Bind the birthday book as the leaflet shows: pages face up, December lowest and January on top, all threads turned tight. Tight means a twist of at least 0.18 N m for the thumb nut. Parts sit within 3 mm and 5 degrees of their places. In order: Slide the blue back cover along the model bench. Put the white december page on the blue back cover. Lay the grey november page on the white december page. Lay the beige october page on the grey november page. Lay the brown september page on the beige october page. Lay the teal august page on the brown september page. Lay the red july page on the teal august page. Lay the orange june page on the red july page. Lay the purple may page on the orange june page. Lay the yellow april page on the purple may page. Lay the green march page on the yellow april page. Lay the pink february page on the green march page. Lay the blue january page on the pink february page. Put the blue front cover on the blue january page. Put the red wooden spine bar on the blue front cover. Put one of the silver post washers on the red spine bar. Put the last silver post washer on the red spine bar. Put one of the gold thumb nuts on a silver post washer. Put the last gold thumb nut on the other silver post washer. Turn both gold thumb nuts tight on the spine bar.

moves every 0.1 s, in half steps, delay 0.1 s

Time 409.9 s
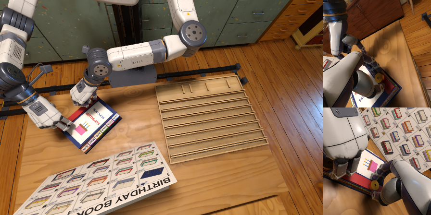C566 R415646297500600500573500431028t511525624i525567625m506569625r490543557l478542551e364613385 L434646321500600500586500551031t514477624i524431625m506432626r490457557l478458551e533595360

R498454502m500502500r500500504l501499503 L502454504m500498500r500501504l500501503
R489434507i499498500r500500503 L507434509r499500504
R471424517r500500502l500500502 L520424524r500500502l500500502
R452426526t501501500r500500502l500500503 L534424541r500500502
R443428533r500500502l500500502 L543430552t500499500r500500502
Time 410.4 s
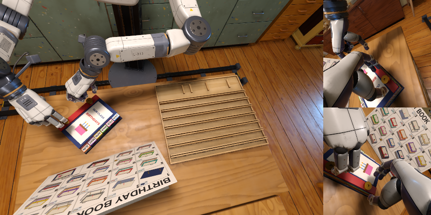C566 R412634298500600500574500433047t514515624i524578625m506577625r490541563l478540556e361609384 L436634323500600500586500551048t515485624i524422625m506422625r490459563l478460556e535590359

R439432536r500500502l500500502 L543432556r500500502l500500502e549464512
R443438533 L541438553r500501501e545464512
R448446529r500499501l501500501 L536446547r500501501l501500501
R464462519r500499501 L527462534
R477476512 L516478521l501501501
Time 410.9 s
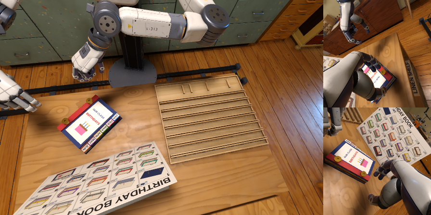C566 R398617307500600500574500433046t515516624i524577625m506577625r490541565l478539559e350604388 L446617336500600499586500551047t515484624i524422625m506422625r490460566l478460559e548582363

R488490505 L507490507
hold
L500500500
hold
hold
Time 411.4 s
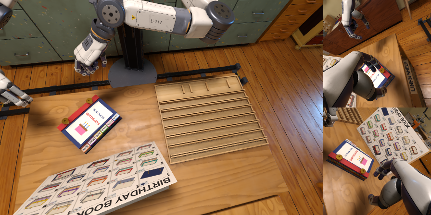C566 R395614308500600500574500433046t515516624i524577625m506577625r490540566l479539560e348602389 L448614339500600500586500551047t515484624i524422625m506422625r490460566l479461560e550580363

hold
hold
hold
hold
hold
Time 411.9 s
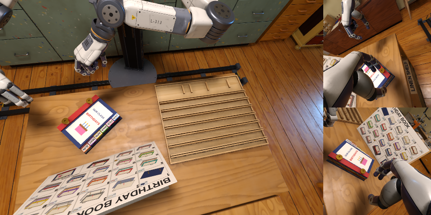C566 R395614308500600500574500433046t515516624i524577625m506577625r490540566l479539560e348602389 L448614339500600500586500551047t515484624i524422625m506422625r490460566l479461560e550580363

done
